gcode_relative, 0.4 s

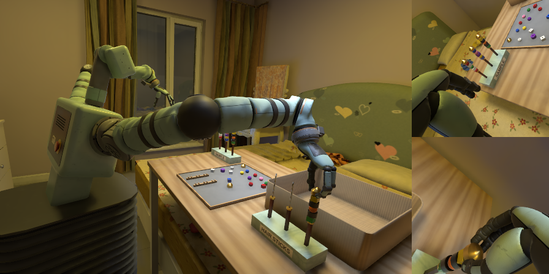R 391 -687 974, 0 0 -100, -49 -87 0, 20, tips 12 23 105, 18 55 105, 3 55 105. L 531 239 1077, 0 0 -100, -77 64 0, 81, tips 13 10 103, 18 -89 104, 3 -90 105. Base. Camera -140 -858 1209, 66 71 -23, 74 -67 5

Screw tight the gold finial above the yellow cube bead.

T1 G91 G1 X-0.7 Y0.2 Z0.6 A-0.3 B0.0 C-0.2 S27.3
T1 M100 (thumb) -0.8 -5.9 0.3
T1 M100 (index) 0.0 5.5 0.3
T1 M100 (middle) -0.1 5.2 0.2
T2 G91 G1 X-0.6 Y0.3 Z0.2
